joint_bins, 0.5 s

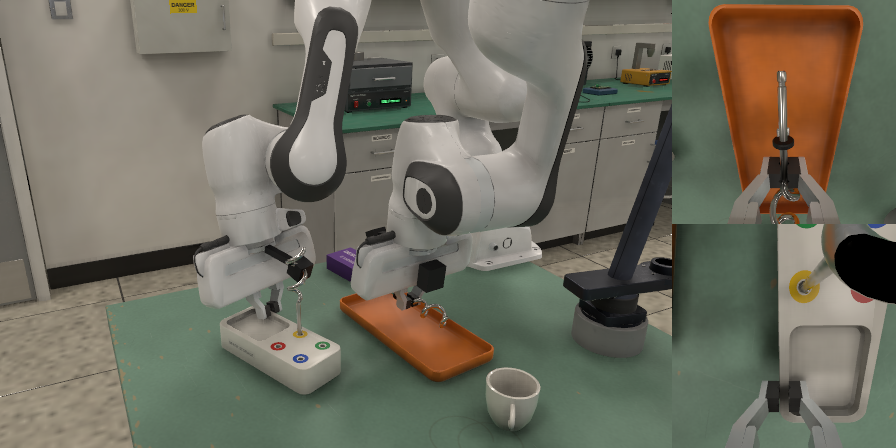R joints 13 24 11 136 25 25 -122, 494 -141 49, -14 22 -97, 83 55 0, 8. L joints 42 25 18 137 -24 14 9, 284 -98 57, 3 -10 -99, -95 -31 0, 5. Camera 580 640 477, -22 -91 -35, -97 24 -1

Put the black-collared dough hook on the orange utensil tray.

128 128 128 128 128 128 128 1 132 135 124 125 124 125 130 2
